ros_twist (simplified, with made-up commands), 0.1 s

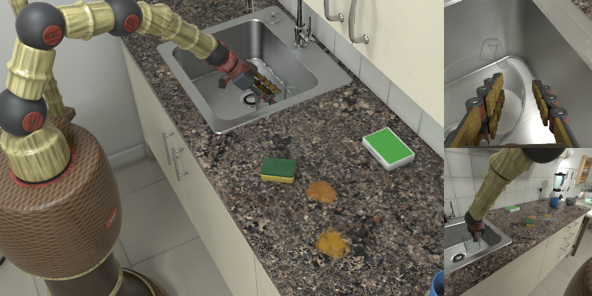R 495 636 865, 59 25 -77, 34 -94 -5, 42. Camera 973 -871 2252, -29 64 -71, 94 34 -8

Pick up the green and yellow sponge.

twist: {linear: {x: -0.032, y: -0.025, z: 0.040}, angular: {x: -0.11, y: 0.14, z: 0.00}}
gripper: {position: 0.042}
